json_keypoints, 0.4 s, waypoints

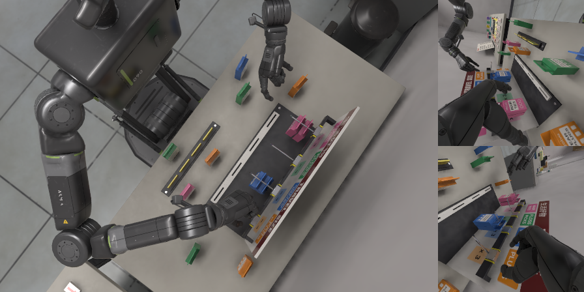R 506 -158 298, 60 -8 -80, 2 100 -9, 27, tips 15 17 124, 15 76 125, 6 43 74, -10 41 65, -22 39 59. L 358 242 202, 66 0 -75, 0 100 0, 96, tips 15 12 123, 24 -106 124, 7 -107 125, -10 -40 65, -21 -39 59. Base. Camera 408 -158 1302, -8 11 -99, 81 59 0
{"right": {"points": [433.9, -148.4, 393.4, 505.3, -181.9, 299.9, 506.4, -134.8, 295.8], "thumb": [14.9, 17.5, 123.9], "index": [14.8, 76.1, 125.0], "middle": [6.3, 43.4, 73.8], "ring": [-10.1, 41.1, 65.1], "little": [-21.6, 39.2, 59.1]}, "left": {"points": [279.0, 241.9, 292.0, 358.2, 299.6, 201.7, 358.2, 183.6, 202.0], "thumb": [15.2, 12.4, 122.8], "index": [23.9, -105.6, 124.1], "middle": [6.7, -106.6, 125.4], "ring": [-9.5, -39.7, 65.4], "little": [-21.3, -38.7, 59.5]}, "base": [0.0, 0.0, 0.000]}

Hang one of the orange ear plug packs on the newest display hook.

{"right": {"points": [431.2, -148.5, 395.3, 502.3, -182.6, 301.6, 503.3, -134.2, 297.4], "thumb": [14.9, 15.4, 124.4], "index": [15.3, 78.6, 125.5], "middle": [6.3, 43.5, 76.4], "ring": [-10.2, 41.1, 64.9], "little": [-21.1, 39.1, 59.2]}, "left": {"points": [279.6, 242.1, 291.6, 358.8, 300.0, 201.5, 358.8, 184.0, 201.6], "thumb": [15.5, 11.8, 122.7], "index": [24.0, -105.6, 124.1], "middle": [6.6, -106.5, 124.6], "ring": [-9.5, -39.7, 65.5], "little": [-21.1, -38.8, 59.5]}, "base": [0.3, 0.7, 0.000]}
